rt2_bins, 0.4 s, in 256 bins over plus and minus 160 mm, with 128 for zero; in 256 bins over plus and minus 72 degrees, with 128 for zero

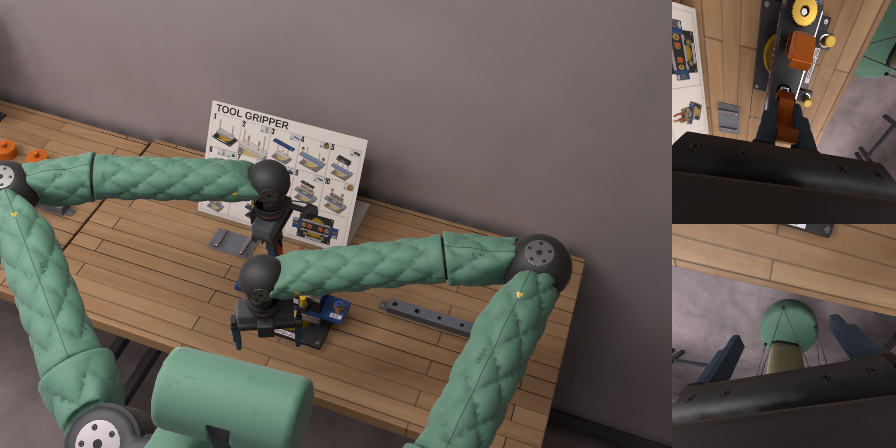R 450 142 183, 0 0 -100, 43 -90 0, 110. L 654 216 222, 1 -1 -100, -100 0 -1, 16. Base. Camera -379 -325 1566, 63 24 -74, 36 -93 0

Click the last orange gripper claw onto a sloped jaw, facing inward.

0 128 128 128 128 128 128 0 128 127 117 130 129 128 255 128 128 128
